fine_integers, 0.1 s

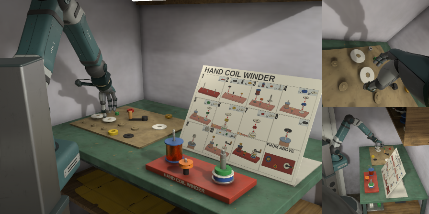R 622 -51 54, 1 0 -100, 99 -12 1, 69, tips 15 5 125, 24 89 126, 7 89 126. Base. Camera -767 -462 495, 95 13 -29, 13 -99 -4
62168,-5104,5404,23492,20778,146,6892,1504,502,12457,2396,8895,12581,656,8893,12552,0,0,0

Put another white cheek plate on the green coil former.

62171,-5100,4902,23495,20772,142,6923,1508,483,12455,2393,8915,12580,653,8913,12554,-1,-2,0
